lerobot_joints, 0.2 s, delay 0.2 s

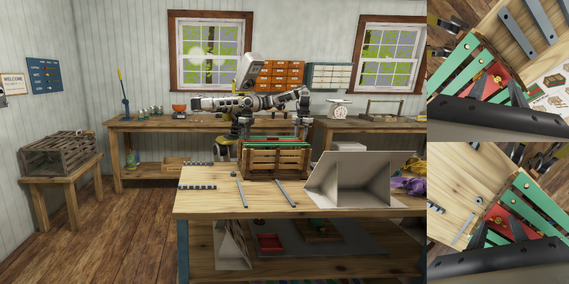R joints 101 46 -90 107 -80 95 -149, 421 -181 1048, 0 0 -100, -50 87 0, 46. L joints 113 21 -116 71 -64 82 148, 537 130 1049, 0 0 -100, 97 25 0, 46. Torso joints 434. Base. Camera 1565 -887 1403, -88 38 -28, 40 92 1
{"right_j1.pos": 101.0, "right_j2.pos": 46.3, "right_j3.pos": -90.4, "right_j4.pos": 107.3, "right_j5.pos": -80.4, "right_j6.pos": 94.8, "right_j7.pos": -148.7, "right_grip.pos": 42, "left_j1.pos": 112.9, "left_j2.pos": 21.1, "left_j3.pos": -115.7, "left_j4.pos": 70.9, "left_j5.pos": -64.2, "left_j6.pos": 82.0, "left_j7.pos": 147.7, "left_grip.pos": 41, "t1.pos": 433.8, "forward.pos": 0.0, "left.pos": 0.0, "turn_left.pos": 0.0}

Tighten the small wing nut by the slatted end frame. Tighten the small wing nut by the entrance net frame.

{"right_j1.pos": 100.6, "right_j2.pos": 46.3, "right_j3.pos": -89.9, "right_j4.pos": 107.3, "right_j5.pos": -80.8, "right_j6.pos": 95.3, "right_j7.pos": -156.4, "right_grip.pos": 6, "left_j1.pos": 113.2, "left_j2.pos": 20.7, "left_j3.pos": -116.4, "left_j4.pos": 70.8, "left_j5.pos": -63.6, "left_j6.pos": 81.6, "left_j7.pos": 155.5, "left_grip.pos": 7, "t1.pos": 433.8, "forward.pos": 0.0, "left.pos": 0.0, "turn_left.pos": 0.0}
